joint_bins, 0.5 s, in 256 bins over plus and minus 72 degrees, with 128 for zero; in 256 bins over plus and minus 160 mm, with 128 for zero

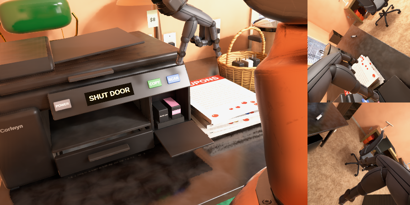R joints -35 40 6 111 -82 40 103, 453 91 331, 0 0 -100, 100 0 0, 81, tips 13 -10 103, 18 89 104, 3 90 105, -11 90 102. L joints 98 13 11 122 58 41 -138, 147 526 261, 0 0 -100, -100 0 0, 59, tips 13 10 103, 13 -87 105, 5 -36 63, -9 -33 57. Torso joints 209. Camera -138 65 424, 31 84 -45, 92 -38 -8

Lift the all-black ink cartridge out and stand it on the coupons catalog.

128 128 128 128 128 128 128 255 128 128 128 128 128 128 128 128 128 128 128 128 111 130 123 125 83 118 144 74 128 106 129 128 145 129 128 128 128 128 128 128 128
